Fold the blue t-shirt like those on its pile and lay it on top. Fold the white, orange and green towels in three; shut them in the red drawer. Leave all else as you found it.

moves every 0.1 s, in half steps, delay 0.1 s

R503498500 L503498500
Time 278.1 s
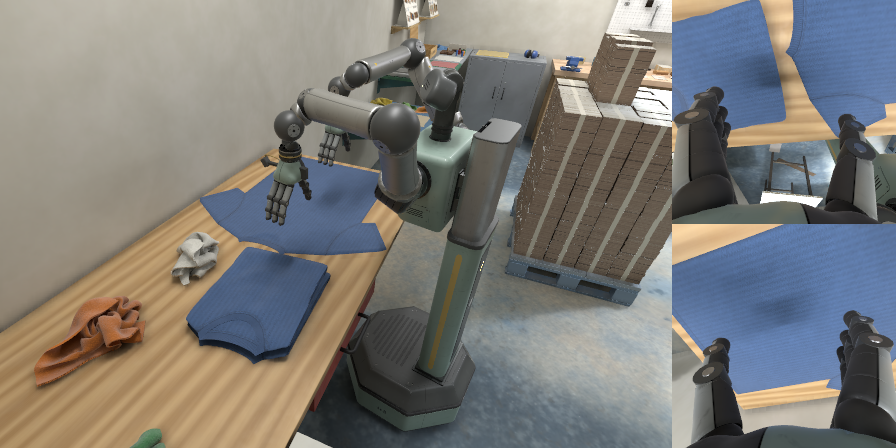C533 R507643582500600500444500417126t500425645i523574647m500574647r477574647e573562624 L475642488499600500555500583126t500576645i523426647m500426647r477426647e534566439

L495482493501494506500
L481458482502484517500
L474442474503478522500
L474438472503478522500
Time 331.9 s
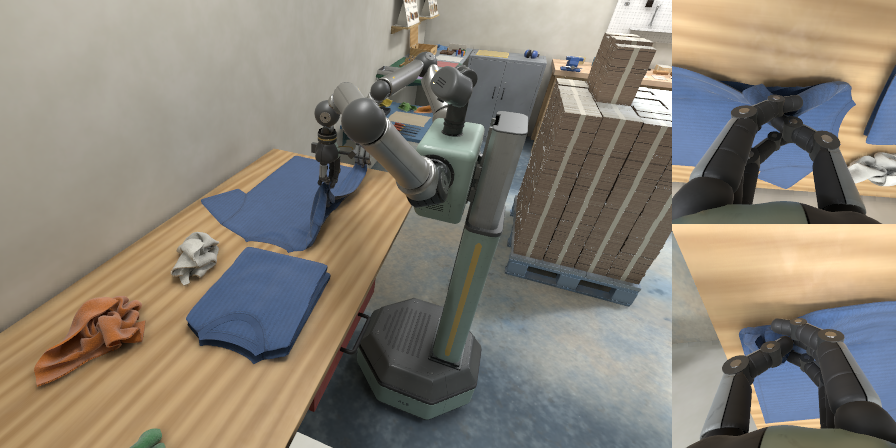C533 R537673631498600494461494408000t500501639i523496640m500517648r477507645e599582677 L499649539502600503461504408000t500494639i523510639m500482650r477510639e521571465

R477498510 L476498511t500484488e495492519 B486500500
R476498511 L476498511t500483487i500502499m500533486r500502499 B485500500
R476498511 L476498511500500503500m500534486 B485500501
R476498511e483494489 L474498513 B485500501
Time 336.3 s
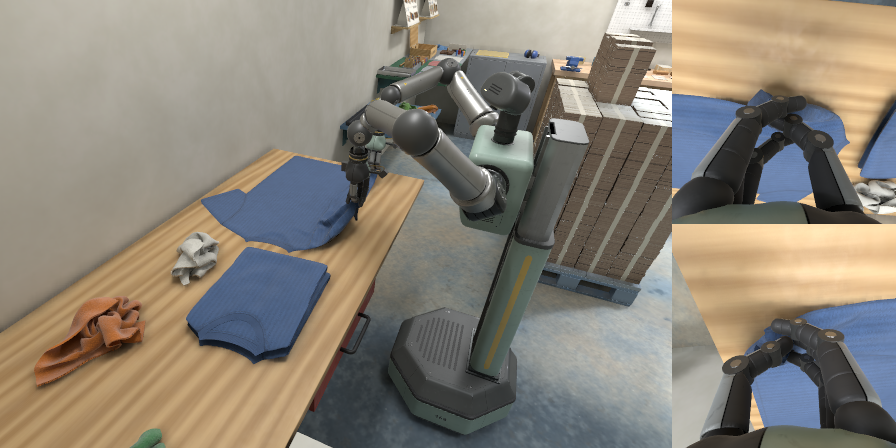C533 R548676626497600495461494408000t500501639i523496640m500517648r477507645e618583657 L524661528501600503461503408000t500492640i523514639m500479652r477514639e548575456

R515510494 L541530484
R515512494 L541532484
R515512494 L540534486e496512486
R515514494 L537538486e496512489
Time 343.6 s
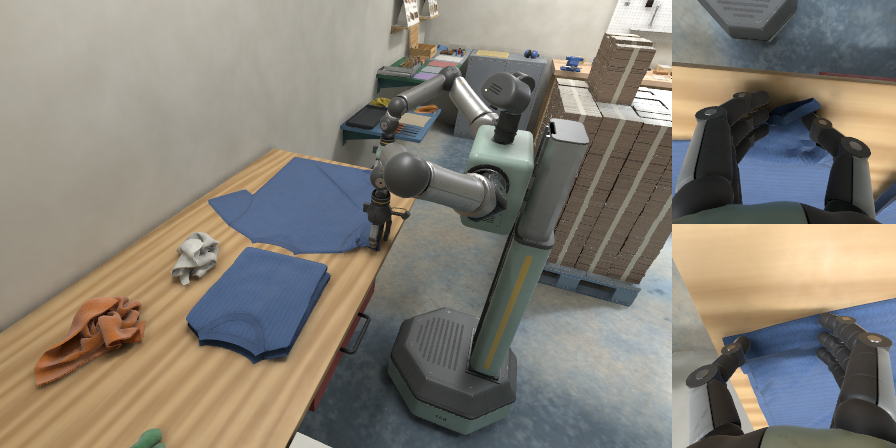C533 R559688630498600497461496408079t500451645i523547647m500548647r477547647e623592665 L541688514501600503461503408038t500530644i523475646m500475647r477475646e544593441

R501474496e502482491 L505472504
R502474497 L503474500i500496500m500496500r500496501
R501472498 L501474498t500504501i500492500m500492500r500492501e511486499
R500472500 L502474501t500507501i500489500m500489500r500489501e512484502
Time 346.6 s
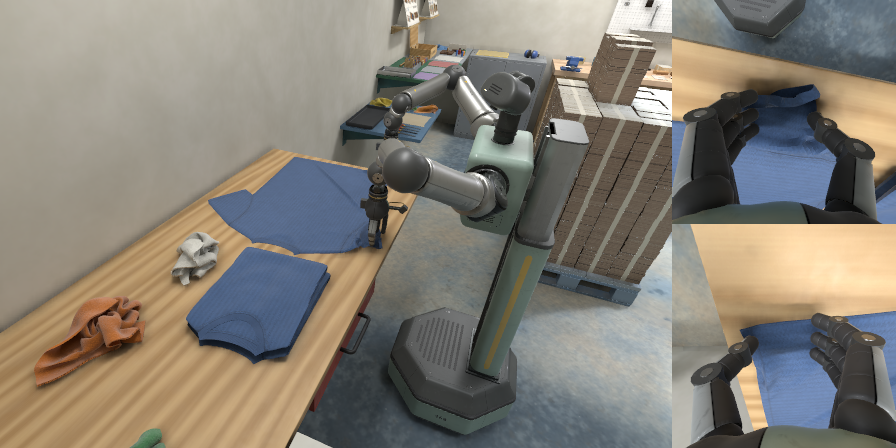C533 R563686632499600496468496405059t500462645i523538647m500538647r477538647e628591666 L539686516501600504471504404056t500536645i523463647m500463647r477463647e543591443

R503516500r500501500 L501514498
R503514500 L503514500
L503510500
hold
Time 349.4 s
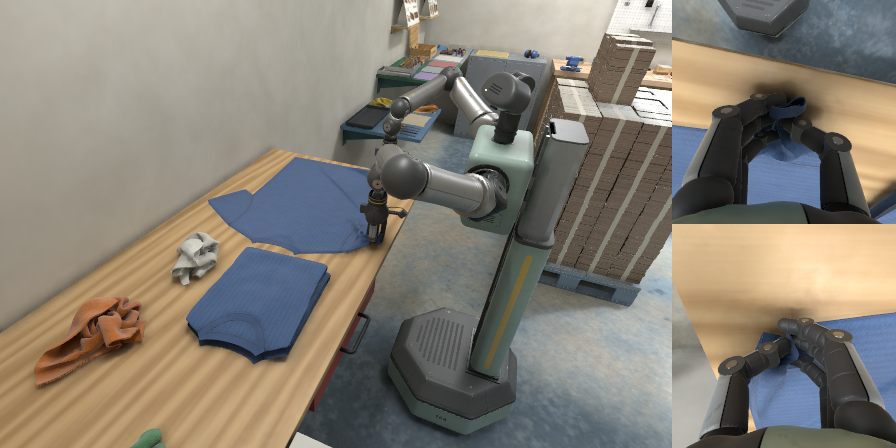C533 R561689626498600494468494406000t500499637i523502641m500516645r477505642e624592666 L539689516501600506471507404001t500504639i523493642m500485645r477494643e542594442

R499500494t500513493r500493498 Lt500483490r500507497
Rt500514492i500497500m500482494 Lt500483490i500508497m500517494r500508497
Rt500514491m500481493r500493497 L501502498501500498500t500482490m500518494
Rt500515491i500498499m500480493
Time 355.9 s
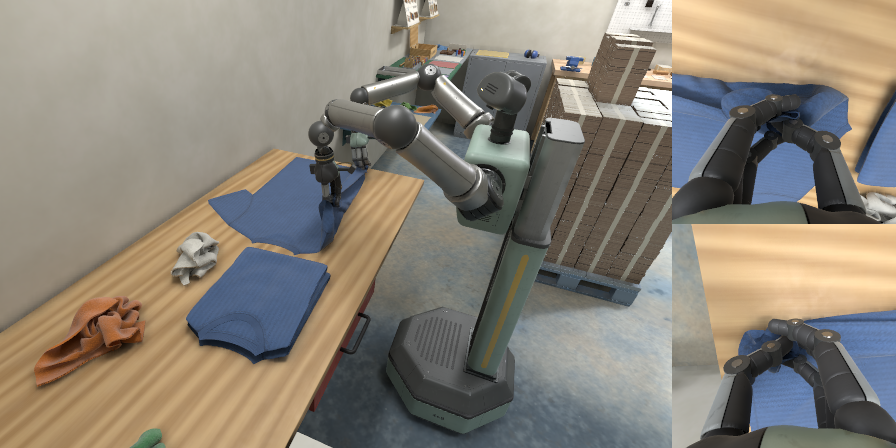C533 R537677634521596484466492406000t500501640i523493640m500517649r477498642e597587645 L502661530515599502472506404000t500495639i523508641m500481650r477506642e540577470

R522498492 L520498491 B510500500
R523500490 L523500490 B511500500
R526498490 L526498490 B512500500
R526498490 L526498490 B512500500
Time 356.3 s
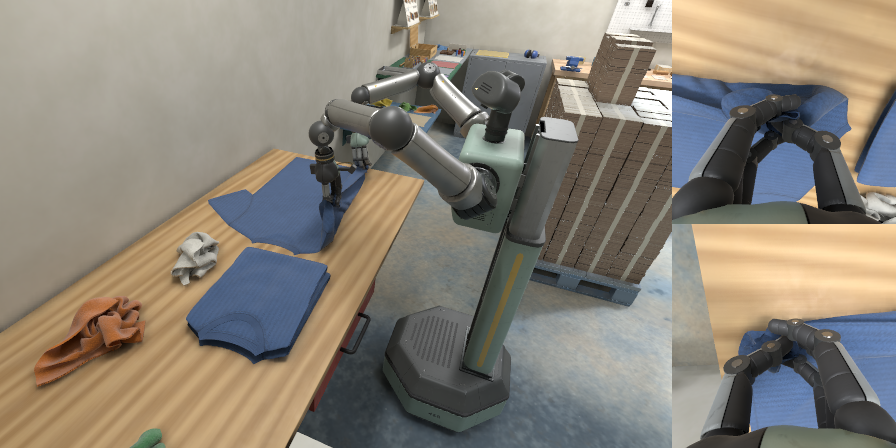C533 R538676633521596484466492406000t500501640i523493640m500517649r477498642e596586651 L503661529515599502472506404000t500495639i523508641m500481650r477506641e537577468

R526498490 L527498488 B513500500
R529498490 L530498488 B514500500
R530500488 L530498488 B515500500
R531500487 L530498488 B515500500
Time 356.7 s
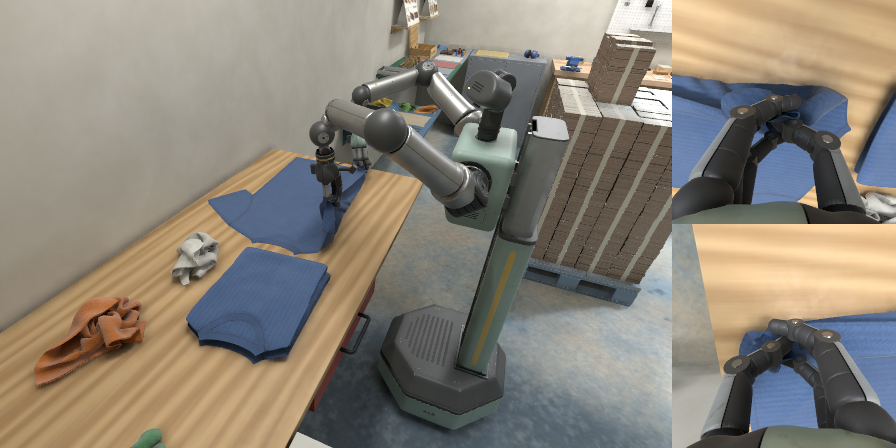C533 R538676634521596484466492406000t500501640i523493640m500517649r477498642e596586657 L503661529515599502472506404000t500495639i523508640m500481650r477506641e533577465

R533498488 L530498488e510498485 B516500500
R533498488e518496509 L531498487 B516500500
R533498488 L534498486 B517500500
R534498486 L532498485 B517500500
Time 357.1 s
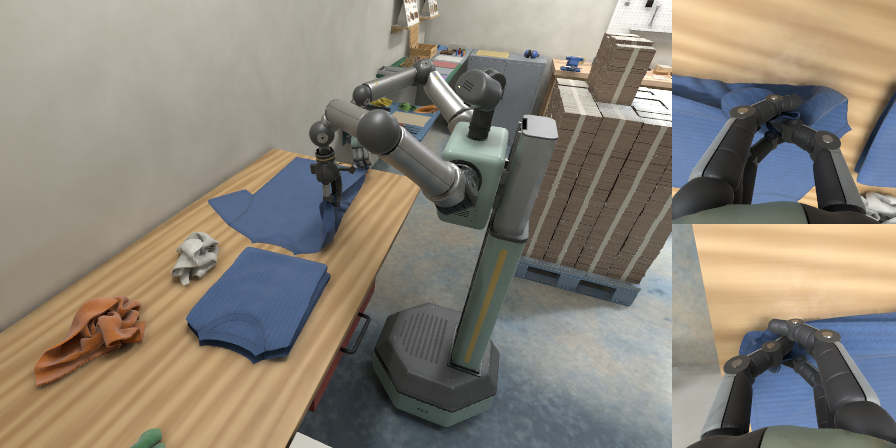C533 R538676633521596484466492406000t500501640i523493640m500517649r477498642e594586663 L503661530515599502472506404000t500495639i523508640m500481650r477506641e528577463

R534500486 L534500486 B517500500
R533500488 L534500486 B516500500
R533498488 L534498486 B516500500
R534496486 L534496486 B517500500
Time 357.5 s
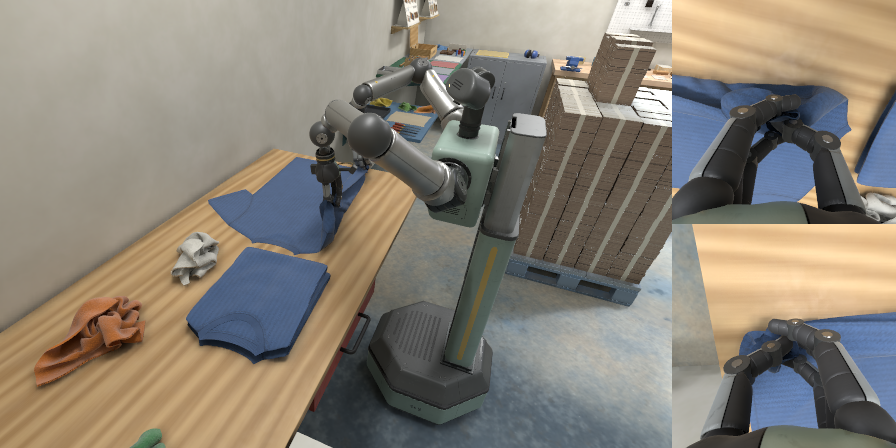C533 R538677633521596484466492406000t500501640i523493640m500517649r477498642e592586669 L503661529515599502472506404000t500495639i523508640m500481650r477506641e523579460

R531498487 L531498487 B517500500
R530500488 L528500487 B516500500
R530500488 L530498488e510498488 B515500500
R530498488 L531498487 B514501500
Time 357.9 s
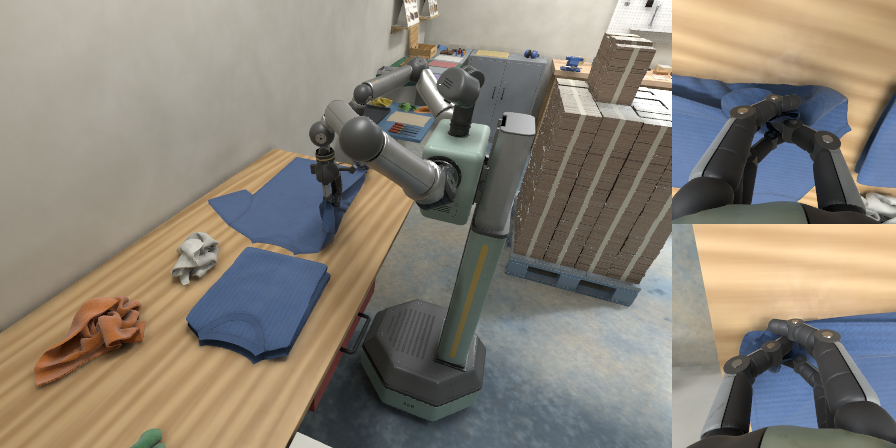C533 R538677633521596484466492406000t500501640i523493640m500517649r477498642e590587675 L503661530515599502472506404000t500495639i523508640m500481650r477506641e519580458

R530498488 L531498487 B514501500
R527498488e515498504 L527498488 B513500500
R526498490e513496503 L524498489 B513499500
R525500492 L523498490 B512500500
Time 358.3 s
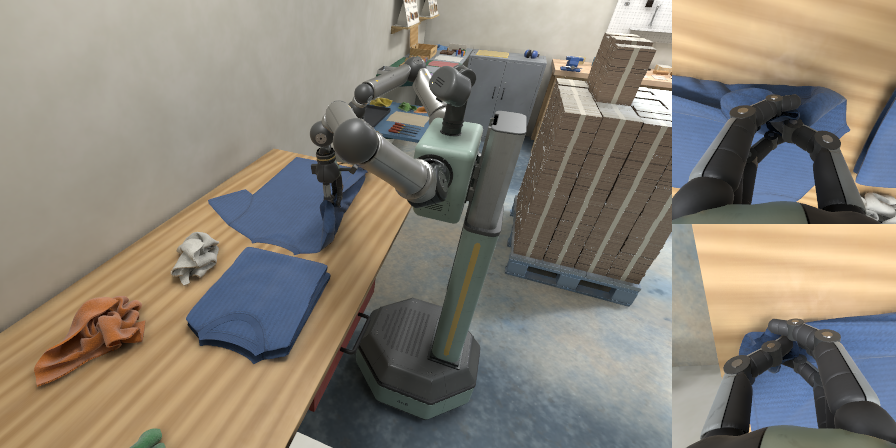C533 R538676633521596484466492406000t500501640i523493640m500517649r477498642e588587679 L503661529515599502472506404000t500495639i523508640m500481650r477506641e515581457

R523500493 L523498493 B511500500
R522498492 L520500491 B510500500
R519498492 L520500491 B509500500
R516500492 L516498492 B508500500
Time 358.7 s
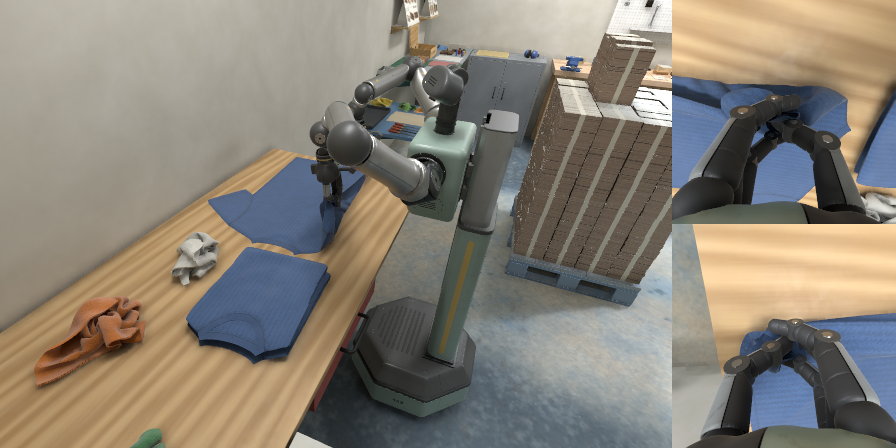C533 R539676633521596483466492406000t500501640i523493640m500517649r477498642e587587682 L503661529515599502472506404000t500495639i523508640m500481650r477506641e512582456

R515498494 L514498496 B507500500
R514498496 L511498496 B506500500
R510500497 L511498496 B504500500
R507500498 L508498496 B503500500
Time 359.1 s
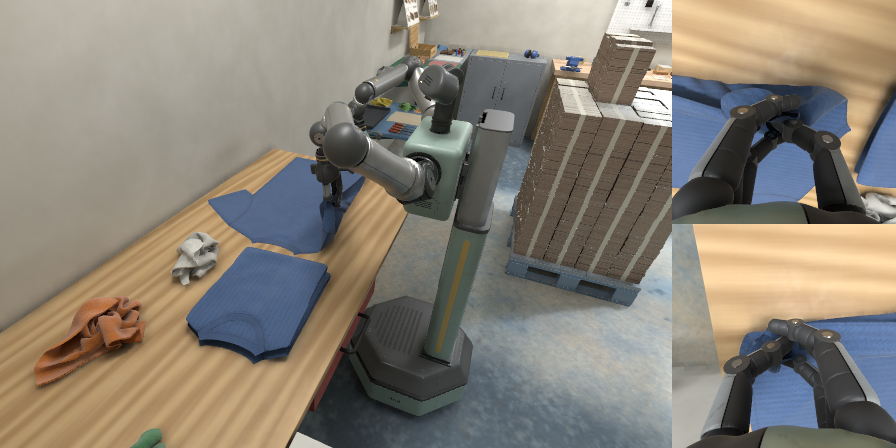C533 R539676633521596483466492406000t500501640i523493640m500517649r477498642e585588684 L503661529515599502472506404000t500495639i523508640m500481650r477506641e510583455

R507498498 L507498498 B502500500
hold
hold
hold
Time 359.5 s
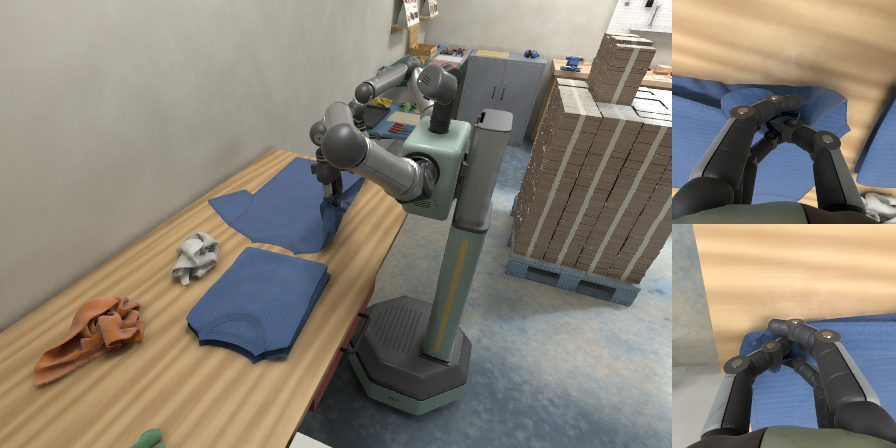C533 R539676633521596483466492406000t500501640i523493640m500517649r477498642e585588685 L503661529515599502472506404000t500495639i523508640m500481650r477506641e509583455

R493500502496500492500 L483500505497500495500
R485500503494500485500 L464504510494500488500
R478504505494500482500 L456510513494500485500
R479504504492500481500e454490474 L456512513494500485500
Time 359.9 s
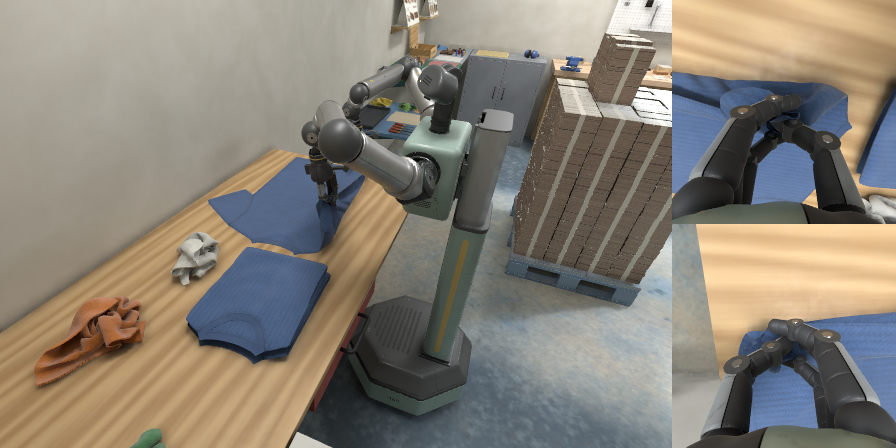C533 R536677634529594481465491407000t500501640i523493640m500517649r477498642e581588684 L498662531521598499472505404000t500495639i523508640m500481650r477506641e507582459

R483504505492500481500e455482467 L462512513493498487500e479480558
R483504505491498483500e451488466 L463514511491498485500e483474566
R483506505491498483500e447500468 L464516510494500485500e478484567
R482510506492500481500 L463520511494500485500
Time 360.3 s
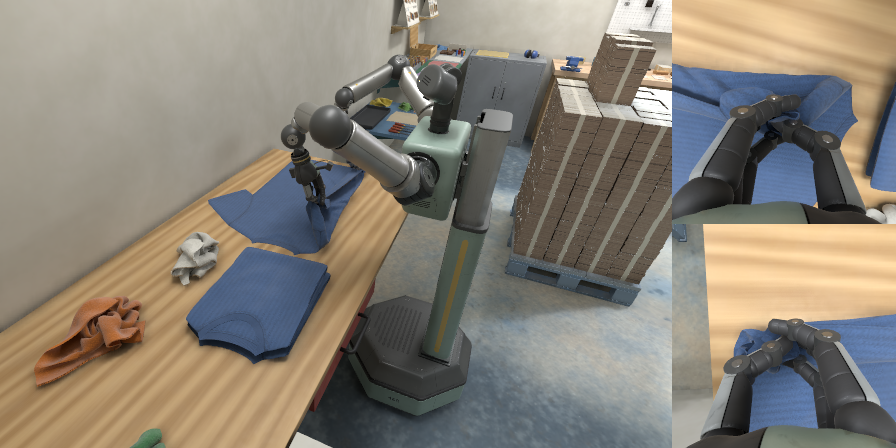C533 R532678635542587475465490407000t500501640i523493640m500517649r477498642e571585677 L489665533533594494473503404000t500495639i523508640m500481650r477506641e502578471

R483512505492500481500 L466526511494500485500
R486512504492500481500e444502455 L470530509493500487500
R489512504494500482500e444498448 L474532507494500488500
R489512504495500483500e444504448 L477534507496500489500
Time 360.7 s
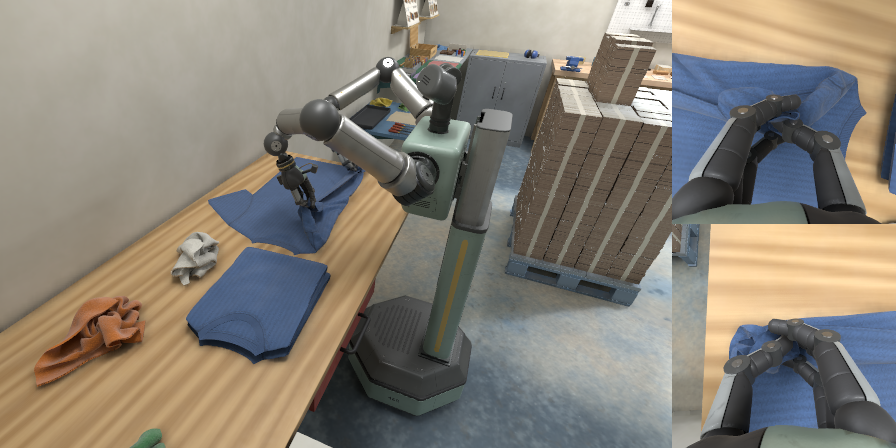C533 R528681636554578470463490408000t500501640i523493640m500517649r477497642e559586670 L481671536543589489473501404000t500495639i523508640m500481650r477506642e495579485

R492514504494500485500t500518488e445514451 L479536507496500489500
R492514504494500485500 L482534506495500491500
R495510503 L489520504497500495500
Rt500518487r500494497
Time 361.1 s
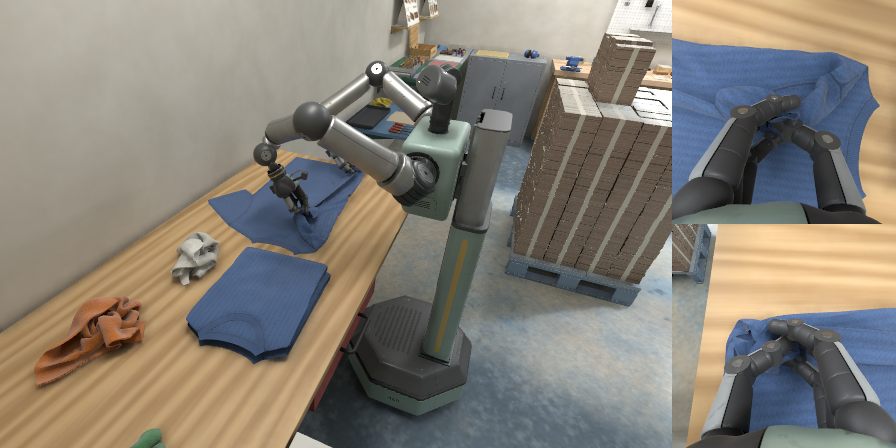C533 R526683637563570467462490408000t500501640i523493640m500517649r477497642e548588659 L477679537551585486473500404000t500494639i523508640m500481650r477506642e490584497

Ri500499500m500473489 L504498498
hold
Rr500495498
Rt500519487
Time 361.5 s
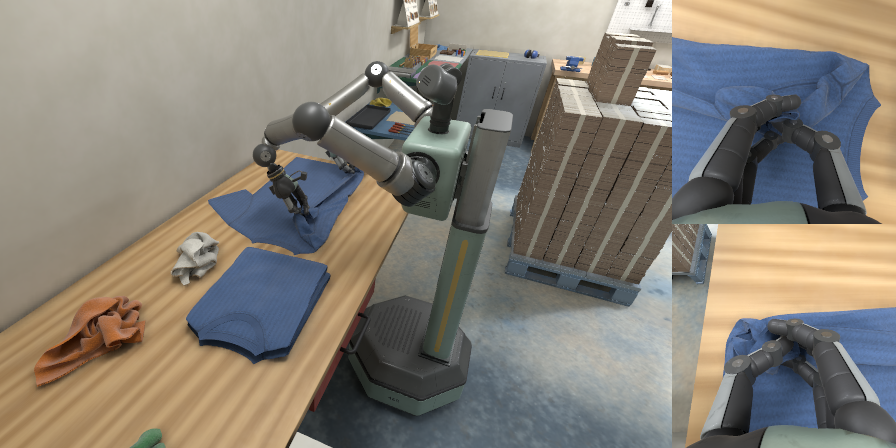C533 R526684637563570467462490408000t500502640i523492640m500518649r477497641e547589658 L477679537551585486473500404000t500494639i523508640m500481650r477506642e489584498

hold
Rr500494497
hold
Rm500472489 L501500498
R500500500 L497506500
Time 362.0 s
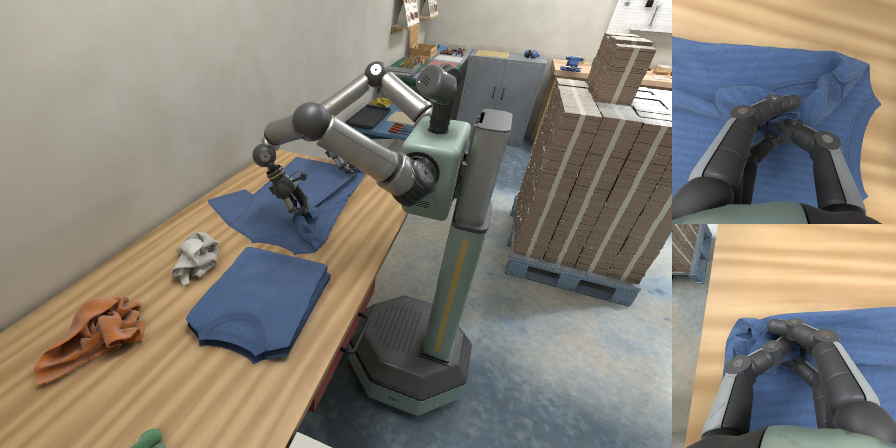C533 R526684637563570467462490408000t500502640i523492640m500518649r477496642e547589658 L477679537551585486473500404000t500494639i523508640m500481650r477506642e489584498

R497502500 L493512502
R496504502 L492514501
L493510499
hold
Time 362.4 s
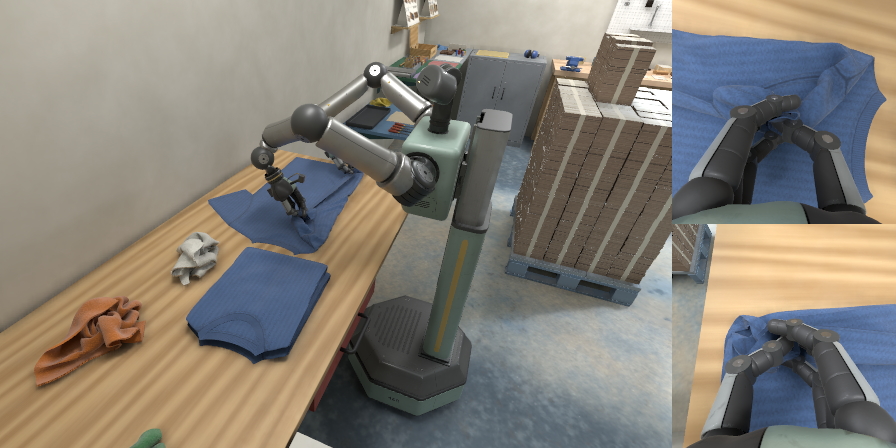C533 R525684638563570467462490408000t500502640i523492640m500518649r477496642e546589657 L475682538551585486473500404000t500494639i523508640m500481650r477506642e488586499

R503498500
hold
hold
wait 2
L504498501
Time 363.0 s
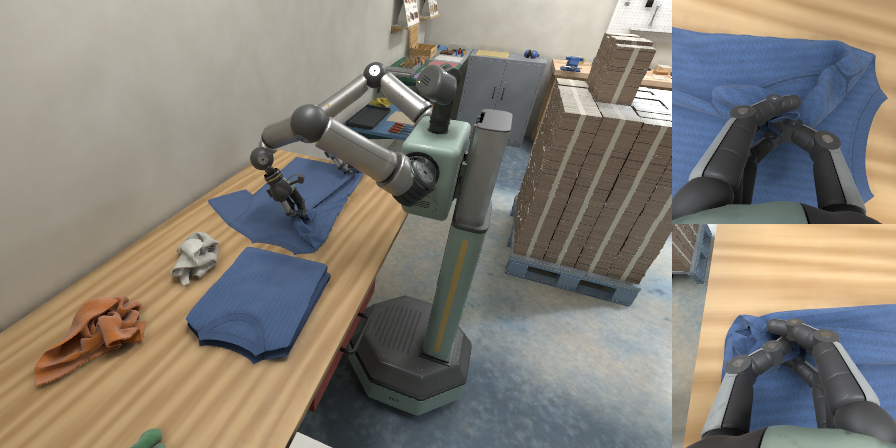C533 R525684638563570467462490408000t500502640i523492640m500518649r477496642e546589657 L474682538551585486473500404000t500494639i523508640m500481650r477506642e488586499

R504498498 L504496501
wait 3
Rt500517488i500501500m500473489r500496498 Lt500486490i500500499m500529488r500503498
Rt500506496i500507503m500480493r500503501 Lt500497498i500493502m500522492r500496501
Rt500492503i500515506m500489496r500511504 Lt500511504i500485505m500513495r500488504
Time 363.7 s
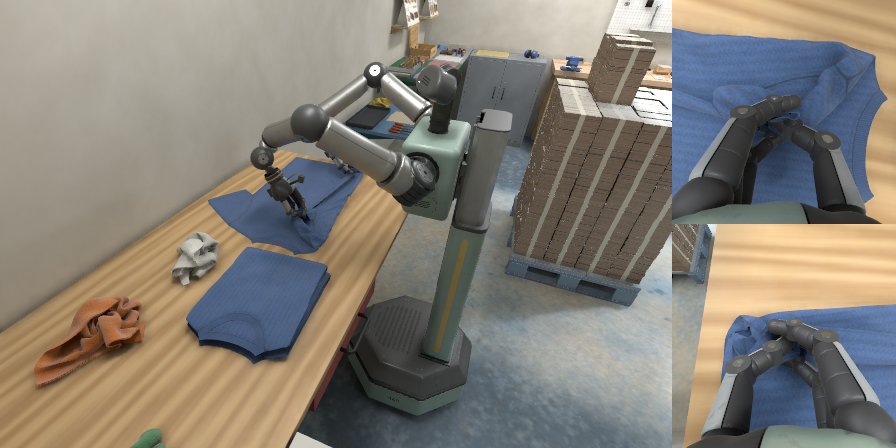C533 R525684637563570467462490408000t500502640i523492640m500518649r477496642e546589657 L475682538551585486473500404000t500494639i523508640m500481650r477506642e488586499

R504500501t500486505i500517507m500493498r500514505 Lt500517506i500483506m500509496r500485504
Rt500485505i500512504m500492497r500513504 Lt500519507i500484505m500509496r500486504
Rt500487504m500493497r500510503 Lt500517506i500489504m500508497
Ri500504501m500496498r500505501 Lt500513503i500495501m500504498
